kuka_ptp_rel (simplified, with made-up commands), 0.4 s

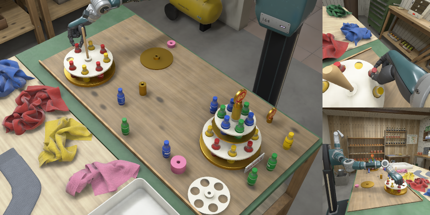R joints 59 66 -46 51 -128 57 -119, 602 -675 107, 32 12 -94, 35 -94 -1, 8, tips 15 31 124, 16 62 125, 6 44 66, -10 42 58, -22 41 53. Torso joints 619. Base. Camera 1455 471 1193, -53 -42 -74, -62 79 0

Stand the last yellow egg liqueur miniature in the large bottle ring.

GRIP(18.6)
SET_thumb({thumb_x -0.1, thumb_y -7.2, thumb_z 0.0})
SET_index({index_x -0.8, index_y 6.7, index_z 0.0})
SET_middle({middle_x 0.1, middle_y 1.0, middle_z 4.1})
SET_ring({ring_x 0.1, ring_y -2.3, ring_z 2.4})
SET_little({little_x 0.6, little_y -1.4, little_z 2.4})
